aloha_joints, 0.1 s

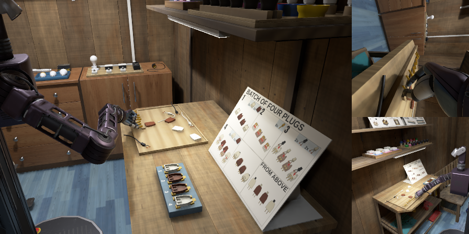R joints 50 28 -79 112 11 -52 -3, 493 59 27, 71 -5 -71, 14 99 6, 2, tips 13 29 105, 13 50 106, 5 36 62, -8 34 56, -18 32 50. Torso joints 621. Base. Camera 270 -1044 587, 33 85 -42, 93 -37 -2
[0.880, 0.486, -1.384, 1.957, 0.200, -0.902, -0.051, 0.02, 0.013, 0.029, 0.105, 0.013, 0.050, 0.106, 0.005, 0.036, 0.062, -0.008, 0.034, 0.056, -0.018, 0.032, 0.050, 0.621, 0.000, 0.000, 0.000]

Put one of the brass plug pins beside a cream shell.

[0.865, 0.485, -1.386, 1.944, 0.184, -0.888, -0.050, 0.02, 0.013, 0.029, 0.105, 0.013, 0.050, 0.106, 0.005, 0.036, 0.062, -0.008, 0.034, 0.056, -0.017, 0.032, 0.050, 0.621, 0.000, 0.000, 0.000]
